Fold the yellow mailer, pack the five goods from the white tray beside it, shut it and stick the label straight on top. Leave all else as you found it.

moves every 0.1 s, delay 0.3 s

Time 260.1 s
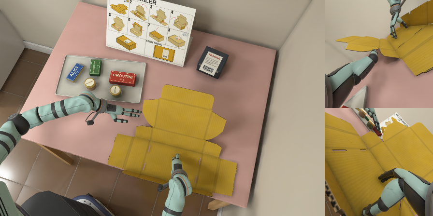C568 R513820310501600502501498600078t513495604i518585605m503586605e489794220 L451816369525597498403525497033t557421548i522380582m504371585e349782348

hold
hold
Rt503503500
L502501501
hold
L502501501i500499498
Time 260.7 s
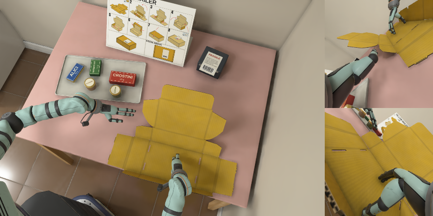C568 R513820310502600502501498600078t513494604i518585605m503586605e489794220 L446816369521598502402521494033t557421548i522379582m504371585e345781349

hold
Rm502498502
hold
hold
hold
Rm501498502
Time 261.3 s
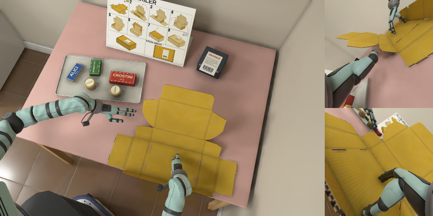C568 R513820310502600502501498600078t513495603i518585605m504586605e489794220 L446817370521598502402521494032t557421548i522380583m504371585e345781349

hold
hold
hold
hold
hold
hold
hold
hold
hold
Rm501497502
Rt502503500
hold
hold
hold
Rm501497503
hold
hold
hold
hold
hold
hold
hold
hold
Rm500496502
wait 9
Rm501496502
hold
hold
Rm501496503
hold
hold
hold
Rt503503500
hold
hold
Rm502496503
hold
hold
hold
hold
Rm501496502
hold
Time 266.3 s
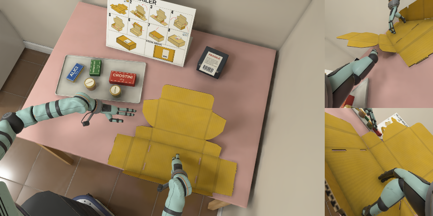C568 R513820310502600502501498600078t514495603i518585605m504586605e489794220 L446817370521598502402521494033t557421548i522379581m504371585e345781349

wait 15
Rm500496502 L499494492502499505500
L497489484505498510500
L496485480507497512500
Rm501496502 L496485477508496514500
L497490478508496515500
L498498482508497513500
L501512491505498508500
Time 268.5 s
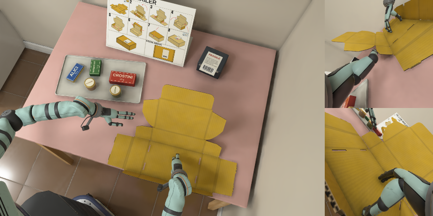C568 R513820310502600502501498600078t513495603i518585605m503586605e489794220 L445813364509599509401510492033t557421548i522379581m504371585e346778351

L504523500
L511521501
L517513497
L516503493
Rt503502501m501496503 L511495488
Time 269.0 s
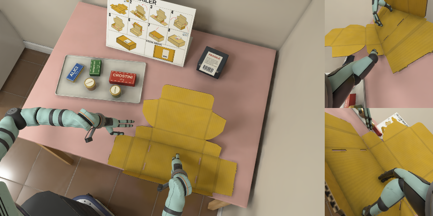C568 R513820310501600502501498600078t513495603i518585605m503586605e489794221 L443816357491598520401493487033t557421548i522379581m504371585e352777351

L506489482500501500500i500499498
L503486478500502500500i502495493
Rm501496503 L506486476500503501500i504495493
L511487475500504501500i505495493
L518490476500505501500i505496493
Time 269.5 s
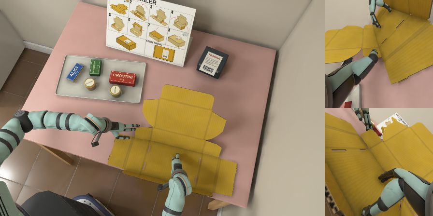C568 R513820310502600502501498600078t513494603i518585605m503585605e489794220 L449816352491598520401494487032t557421548i521380583m504371585e358778349

L523495480500505500500i504496492
Rt503502500m501497502 L527499485499505500500i502496493
L529503490499505500500i500496493
L529506497500505500500i497497494
L528507502501505500500i495501501
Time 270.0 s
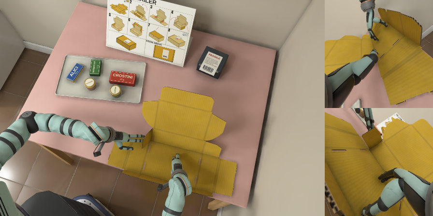C568 R513820310502600502501498600078t514495603i518585605m503585605e489794220 L456811339492597521400493494035t557421548i525375576m504371585e367777348

L524508506500504499500i497504506m501499499
L519508509500503499500i500504507m501498499
L515509510
L513510510i501501502m500499500
L508506507i500502502m499501501
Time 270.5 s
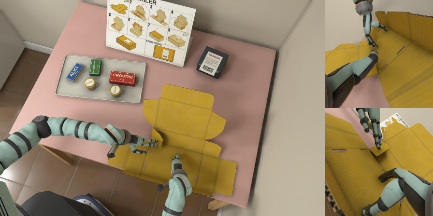C568 R513820310501600502501498600077t514495603i518585605m504586605e489794220 L471814338493598521400492503035t557421548i522375576m504372586e379776343

L501501501m498502502
L490493494i500500499m497496494
L479486488500499500500m497494492
L470486489500496500500i500497496
L464490494499494501500m500495492
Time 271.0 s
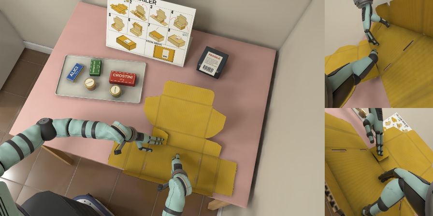C568 R513820310501600502501498600078t514495603i518585605m504586605e489794220 L476817341494598521400493504032t557421548i522381583m504372588e383776340

L462493501499495501500m502498496
L462493505499497501500m502501501
L462488500497497500500m501502502
L462482490494497500500m501501501
L464477479490497499500
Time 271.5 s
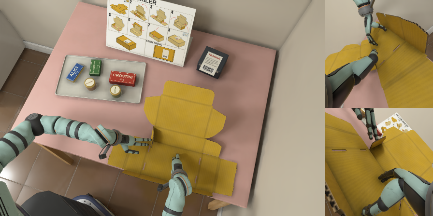C568 R513820310501600502501498600078t514495603i518585605m504586605e489794220 L460811337494598521400494498034t557421548i522381583m502367581e369777347

L467474472488496499500
L472476473489496499500
L478481478491497499500
L488489487
L496496496
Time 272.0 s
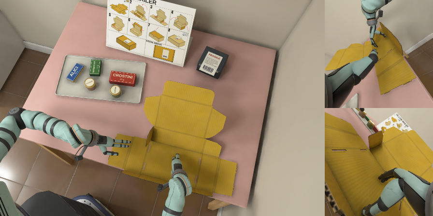C568 R513820310501600502501498600078t514495603i518585605m503586605e489794220 L440801329496600508400496493032t557421548i522380583m504372587e353775352

L500499500499500501500
hold
hold
Rm501496503
hold
